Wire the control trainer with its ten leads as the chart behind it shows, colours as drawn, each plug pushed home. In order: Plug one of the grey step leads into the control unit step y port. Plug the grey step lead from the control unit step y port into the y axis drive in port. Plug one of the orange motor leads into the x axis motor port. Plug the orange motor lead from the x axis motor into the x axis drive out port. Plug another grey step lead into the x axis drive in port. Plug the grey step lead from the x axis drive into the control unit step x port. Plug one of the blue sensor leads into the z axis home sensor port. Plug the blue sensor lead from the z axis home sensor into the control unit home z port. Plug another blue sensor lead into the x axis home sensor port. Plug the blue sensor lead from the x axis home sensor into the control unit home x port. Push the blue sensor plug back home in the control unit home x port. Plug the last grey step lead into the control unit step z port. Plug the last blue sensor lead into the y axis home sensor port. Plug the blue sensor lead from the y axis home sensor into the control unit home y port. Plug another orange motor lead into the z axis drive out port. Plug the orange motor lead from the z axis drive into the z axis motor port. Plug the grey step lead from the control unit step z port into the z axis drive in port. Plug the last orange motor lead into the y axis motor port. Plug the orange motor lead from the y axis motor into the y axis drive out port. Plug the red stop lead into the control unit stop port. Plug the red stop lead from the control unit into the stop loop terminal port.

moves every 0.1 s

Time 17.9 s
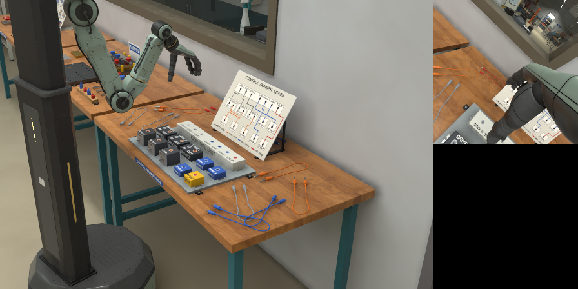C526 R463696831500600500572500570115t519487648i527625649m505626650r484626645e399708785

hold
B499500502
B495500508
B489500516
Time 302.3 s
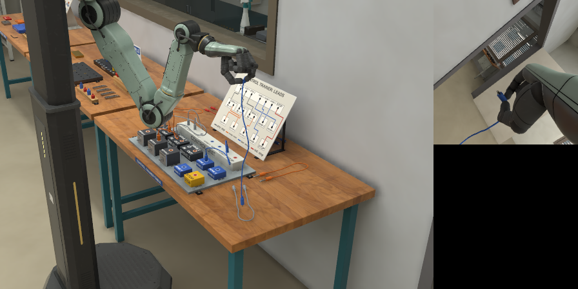C526 R525644661535583457582450471000t523542629i525567631m508554576r486552567e447689705

hold
hold
hold
hold
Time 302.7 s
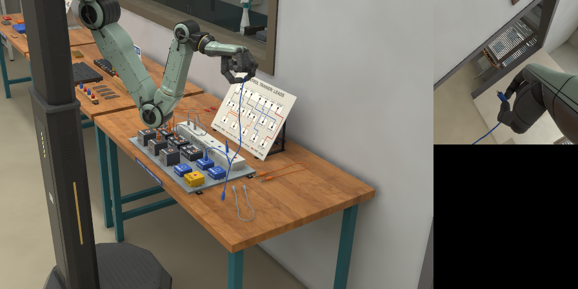C526 R525644661536583457582450471000t523542629i525567631m508554576r486552567e448689705

hold
hold
hold
hold
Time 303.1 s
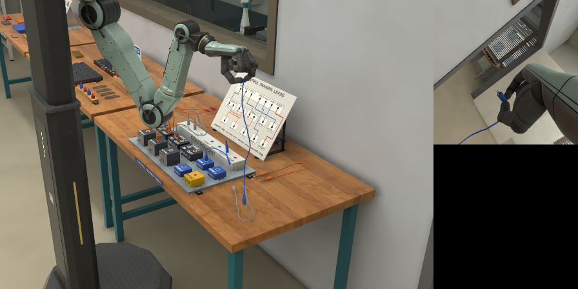C526 R525644661536583457582450471000t523542629i525567631m508554576r486552567e447689705

hold
hold
hold
hold
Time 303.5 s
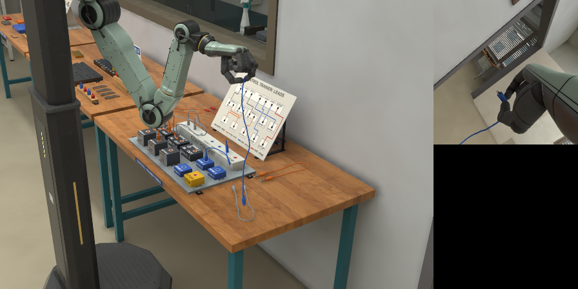C526 R525644661536583457582450471000t523542629i525567631m508554576r486552567e447689705

hold
hold
hold
hold
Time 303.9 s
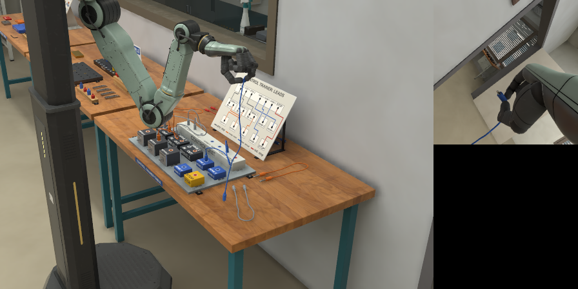C526 R525644661536583457582450471000t523542629i525567631m508554576r486552567e447689705

hold
hold
hold
hold
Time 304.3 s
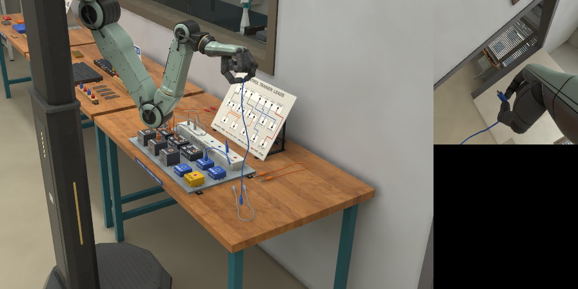C526 R525644661536583457582450471000t523542629i525567631m508554576r486552567e447689705

hold
hold
hold
hold
